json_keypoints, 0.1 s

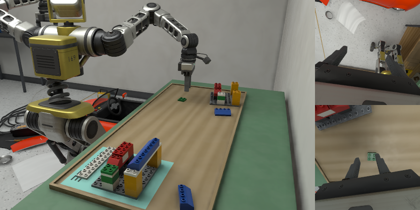R 189 -511 892, 0 0 -100, -99 -15 0, 44. L 288 364 1074, 0 0 -100, 0 -100 0, 110. Base. Camera -951 -834 1272, 86 36 -37, 38 -92 0
{"right": {"points": [188.9, -511.2, 1011.8, 220.7, -506.7, 891.9, 157.8, -516.0, 891.8]}, "left": {"points": [288.4, 364.1, 1193.6, 288.4, 299.1, 1073.5, 288.3, 429.1, 1073.6]}, "base": [0.0, 0.0, 0.000]}

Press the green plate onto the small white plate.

{"right": {"points": [176.7, -494.6, 998.8, 208.7, -497.4, 878.9, 145.3, -492.2, 878.8]}, "left": {"points": [288.4, 364.2, 1193.5, 288.5, 299.2, 1073.5, 288.4, 429.2, 1073.5]}, "base": [-0.1, 0.0, 0.000]}
